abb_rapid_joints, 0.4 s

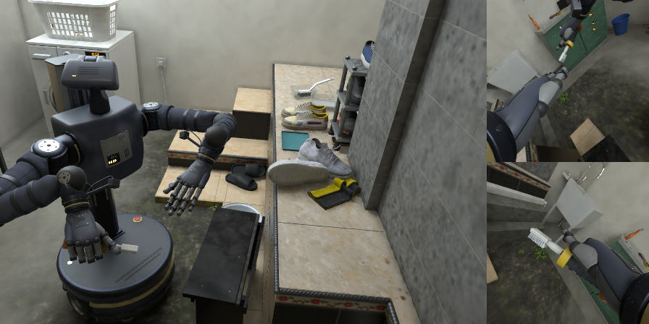R joints 76 72 -53 122 51 -96 63, 517 -375 832, 17 -12 -98, 89 -41 21, 0, tips 65 96 78, 21 42 88, 5 38 83, -11 38 76, -29 41 67. L joints 95 20 -74 80 111 -66 -14, 537 -64 856, -10 -17 -98, -24 96 -14, 28, tips 55 -104 75, 27 -140 101, 4 -154 102, -18 -145 98, -40 -123 85. Torso joints 399. Base. Camera 1179 -704 1564, -48 70 -53, 81 59 6
T_ROB_R: MoveAbsJ [75.6,71.5,-52.7,122.4,51.2,-96.0,63.1], vmax, fine, tool0;
T_ROB_R: g_MoveTo 0.0;
T_ROB_R: Set_thumb [65.3,96.0,78.3];
T_ROB_R: Set_index [21.0,41.6,88.1];
T_ROB_R: Set_middle [4.7,37.7,82.6];
T_ROB_R: Set_ring [-11.4,37.8,76.0];
T_ROB_R: Set_little [-28.5,41.0,67.4];
T_ROB_L: MoveAbsJ [95.4,19.9,-74.5,79.8,110.5,-66.2,-13.9], vmax, fine, tool0;
T_ROB_L: g_MoveTo 28.4;
T_ROB_L: Set_thumb [55.1,-103.7,74.6];
T_ROB_L: Set_index [26.6,-140.5,100.7];
T_ROB_L: Set_middle [4.4,-153.6,102.0];
T_ROB_L: Set_ring [-17.9,-145.1,97.6];
T_ROB_L: Set_little [-39.8,-122.7,85.0];
Set_torso [399.2];
Set_base [0.0,0.0,0.0];

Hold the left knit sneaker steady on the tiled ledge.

T_ROB_R: MoveAbsJ [75.7,71.5,-52.7,122.3,51.3,-96.1,63.0], vmax, fine, tool0;
T_ROB_R: Set_thumb [64.1,95.4,80.0];
T_ROB_R: Set_index [21.1,40.6,82.2];
T_ROB_R: Set_middle [4.7,37.9,75.8];
T_ROB_R: Set_ring [-11.3,37.1,72.2];
T_ROB_R: Set_little [-28.6,40.5,65.7];
T_ROB_L: g_MoveTo 28.2;
T_ROB_L: Set_thumb [55.8,-103.8,74.7];
T_ROB_L: Set_index [27.1,-143.1,97.1];
T_ROB_L: Set_middle [4.5,-152.7,102.1];
T_ROB_L: Set_ring [-17.8,-145.2,97.5];
T_ROB_L: Set_little [-39.8,-122.7,84.9];
Set_base [0.0,0.0,-2.3];
